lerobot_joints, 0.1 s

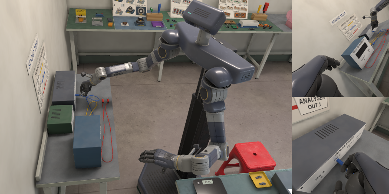R joints 74 44 -78 72 16 -59 100, 536 -495 77, 45 21 -87, 9 -98 -19, 12, tips 17 28 107, 17 66 107, 6 43 74, -10 40 66, -21 39 59. L joints 85 32 -49 98 88 -94 -62, 421 311 256, 27 -34 -90, -56 71 -44, 96, tips 15 12 123, 21 -106 124, 4 -106 125, -13 -107 122, -28 -104 102. Torso joints 683. Base. Camera 839 897 1198, -39 -68 -62, -89 44 9
{"right_j1.pos": 74.0, "right_j2.pos": 44.1, "right_j3.pos": -78.3, "right_j4.pos": 71.6, "right_j5.pos": 16.4, "right_j6.pos": -58.7, "right_j7.pos": 100.3, "right_grip.pos": 12, "right_thumb_x.pos": 17.1, "right_thumb_y.pos": 28.1, "right_thumb_z.pos": 106.5, "right_index_x.pos": 17.5, "right_index_y.pos": 66.3, "right_index_z.pos": 107.4, "right_middle_x.pos": 6.4, "right_middle_y.pos": 43.2, "right_middle_z.pos": 74.2, "right_ring_x.pos": -9.7, "right_ring_y.pos": 40.1, "right_ring_z.pos": 65.9, "right_little_x.pos": -21.2, "right_little_y.pos": 38.7, "right_little_z.pos": 59.2, "left_j1.pos": 84.9, "left_j2.pos": 31.7, "left_j3.pos": -48.9, "left_j4.pos": 97.5, "left_j5.pos": 87.7, "left_j6.pos": -93.6, "left_j7.pos": -61.5, "left_grip.pos": 100, "left_thumb_x.pos": 15.0, "left_thumb_y.pos": 12.0, "left_thumb_z.pos": 123.1, "left_index_x.pos": 21.1, "left_index_y.pos": -105.6, "left_index_z.pos": 124.2, "left_middle_x.pos": 4.0, "left_middle_y.pos": -106.2, "left_middle_z.pos": 125.3, "left_ring_x.pos": -12.6, "left_ring_y.pos": -106.9, "left_ring_z.pos": 121.5, "left_little_x.pos": -28.2, "left_little_y.pos": -104.4, "left_little_z.pos": 102.2, "t1.pos": 683.3, "forward.pos": 0.0, "left.pos": 0.0, "turn_left.pos": 0.0}

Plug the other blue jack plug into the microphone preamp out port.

{"right_j1.pos": 77.6, "right_j2.pos": 43.4, "right_j3.pos": -81.6, "right_j4.pos": 76.0, "right_j5.pos": 18.6, "right_j6.pos": -56.3, "right_j7.pos": 93.0, "right_grip.pos": 12, "right_thumb_x.pos": 16.7, "right_thumb_y.pos": 27.5, "right_thumb_z.pos": 106.5, "right_index_x.pos": 17.1, "right_index_y.pos": 66.6, "right_index_z.pos": 107.3, "right_middle_x.pos": 6.4, "right_middle_y.pos": 43.3, "right_middle_z.pos": 74.4, "right_ring_x.pos": -9.8, "right_ring_y.pos": 40.0, "right_ring_z.pos": 65.5, "right_little_x.pos": -20.9, "right_little_y.pos": 38.7, "right_little_z.pos": 59.2, "left_j1.pos": 84.9, "left_j2.pos": 31.7, "left_j3.pos": -48.9, "left_j4.pos": 97.5, "left_j5.pos": 87.7, "left_j6.pos": -93.6, "left_j7.pos": -61.5, "left_grip.pos": 100, "left_thumb_x.pos": 15.0, "left_thumb_y.pos": 12.0, "left_thumb_z.pos": 123.1, "left_index_x.pos": 21.1, "left_index_y.pos": -105.6, "left_index_z.pos": 124.2, "left_middle_x.pos": 4.0, "left_middle_y.pos": -106.2, "left_middle_z.pos": 125.3, "left_ring_x.pos": -12.6, "left_ring_y.pos": -106.9, "left_ring_z.pos": 121.5, "left_little_x.pos": -28.2, "left_little_y.pos": -104.4, "left_little_z.pos": 102.2, "t1.pos": 683.2, "forward.pos": -0.1, "left.pos": 0.0, "turn_left.pos": 0.0}
